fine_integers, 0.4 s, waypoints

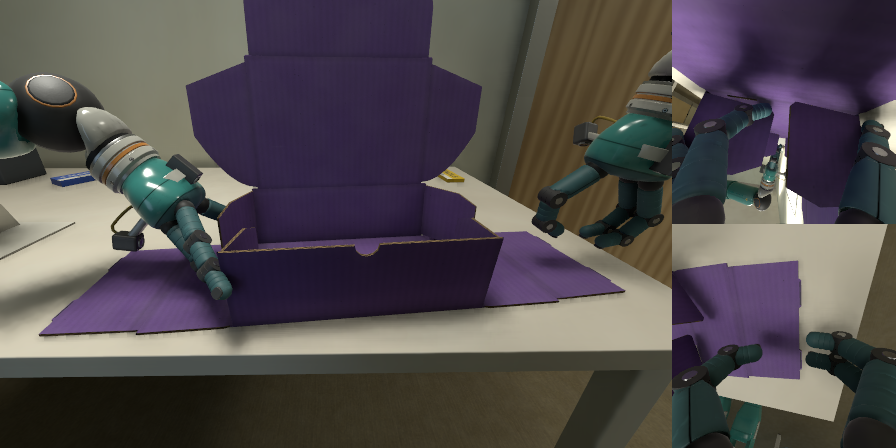R 509 -297 34, 9 21 -97, 10 -97 -20, 43, tips 0 -30 129, 12 29 130, -12 29 130. L 483 98 22, -2 -73 -68, 99 9 -12, 126, tips 0 93 136, 12 -21 145, -12 -107 124. Base. Head 0 24. Camera 191 -1 196, 91 0 -41, 0 -100 0
50936,-29659,3359,-29274,-1311,-1520,4276,0,-3043,12946,1151,2939,13044,-1152,2947,13025,48329,9806,2216,16336,18820,-8373,12610,0,9287,13582,1151,-2122,14491,-1151,-10736,12422,0,0,0,-3,4203

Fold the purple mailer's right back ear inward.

51038,-29631,3291,-29282,-1310,-1499,4279,0,-3091,12938,1152,3001,13106,-1151,2935,13009,48294,10252,896,16473,18975,-8163,11814,0,8387,14082,1152,-1288,14310,-1151,-9536,13422,20,0,1,-7,4201
